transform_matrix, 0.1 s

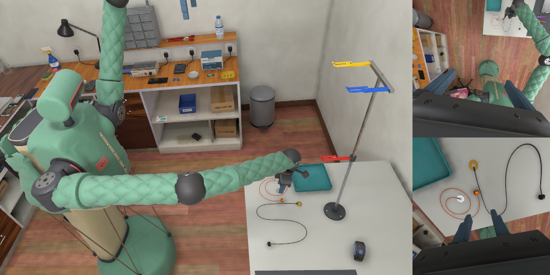R 936 119 860, -15 -2 -99, 10 -100 0, 42. L 557 322 1635, 0 0 -100, 0 -100 0, 110. Camera 891 -755 2033, -23 69 -69, 97 20 -12
right matrix: 0.985 0.095 -0.145 0.936 0.094 -0.995 -0.015 0.119 -0.146 0.001 -0.989 0.860; gripper: 0.042
left matrix: 1.000 0.000 -0.001 0.557 0.000 -1.000 -0.001 0.322 -0.001 0.001 -1.000 1.635; gripper: 0.110

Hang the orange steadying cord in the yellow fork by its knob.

right matrix: 0.985 0.095 -0.147 0.952 0.094 -0.995 -0.016 0.128 -0.148 0.002 -0.989 0.817
left matrix: 1.000 0.000 -0.003 0.557 0.000 -1.000 -0.001 0.322 -0.003 0.001 -1.000 1.635
